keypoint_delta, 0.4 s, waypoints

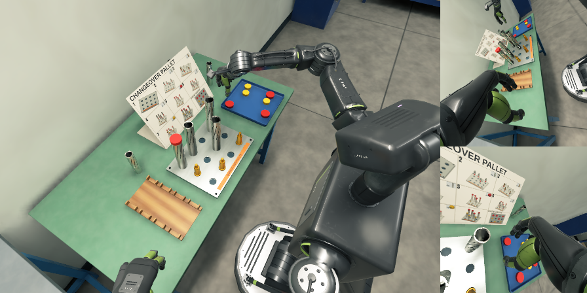R 14 718 775, 1 100 0, -39 0 92, 51, tips 15 14 124, 23 80 125, 7 80 125, -10 40 66, -22 39 60. L -155 642 50, 0 100 0, -10 0 -100, 52, tips 15 -14 124, 24 -80 125, 6 -80 125, -10 -40 66, -22 -39 59. Base. Camera 977, 0 83 56, 100 0 0

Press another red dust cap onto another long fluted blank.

R524510604475500500526499502t501500500i500500500m500500500r500500499l501500499 L500500500499499496500499505t500500499i500500500m501500501r500500500l500500500 B500500500
